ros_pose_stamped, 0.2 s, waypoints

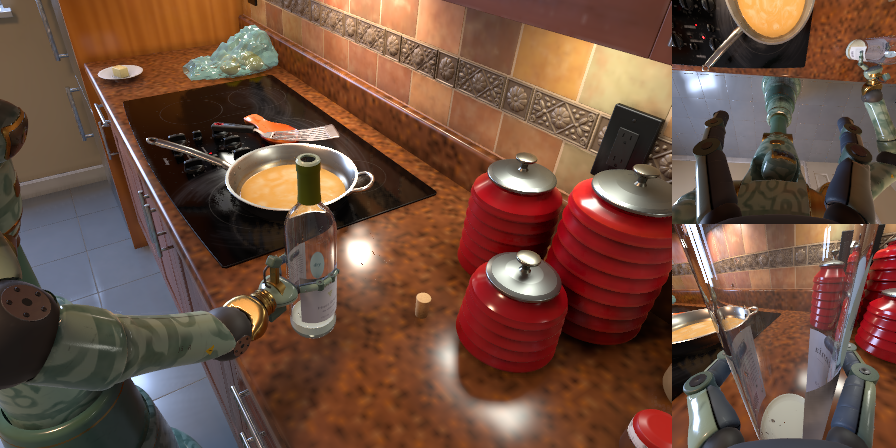R 425 -300 121, 93 37 0, 37 -93 1, 65, tips 0 -37 95, 0 39 97. L 358 -12 466, 0 0 -100, 0 -100 0, 83, tips 0 50 96, 0 -49 97. Camera 176 -777 586, 42 69 -59, 86 -51 1
right_pose: {position: {x: 0.4252, y: -0.2997, z: 0.1207}, orientation: {x: -0.693, y: -0.137, z: -0.695, w: 0.131}}
right_gripper: {position: 0.0650}
right_thumb: {thumb_x: 0.0000, thumb_y: -0.0371, thumb_z: 0.0951}
right_index: {index_x: 0.0000, index_y: 0.0388, index_z: 0.0969}
left_pose: {position: {x: 0.3581, y: -0.0120, z: 0.4665}, orientation: {x: -1.000, y: 0.000, z: 0.001, w: 0.001}}
left_gripper: {position: 0.0832}
left_thumb: {thumb_x: 0.0000, thumb_y: 0.0497, thumb_z: 0.0964}
left_index: {index_x: 0.0000, index_y: -0.0493, index_z: 0.0967}

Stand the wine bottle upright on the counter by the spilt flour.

right_pose: {position: {x: 0.4249, y: -0.2993, z: 0.1195}, orientation: {x: -0.694, y: -0.137, z: -0.695, w: 0.131}}
right_gripper: {position: 0.0502}
right_thumb: {thumb_x: 0.0000, thumb_y: -0.0196, thumb_z: 0.0931}
right_index: {index_x: 0.0000, index_y: 0.0128, index_z: 0.0919}
left_pose: {position: {x: 0.3581, y: -0.0118, z: 0.4666}, orientation: {x: -1.000, y: 0.000, z: 0.001, w: 0.000}}
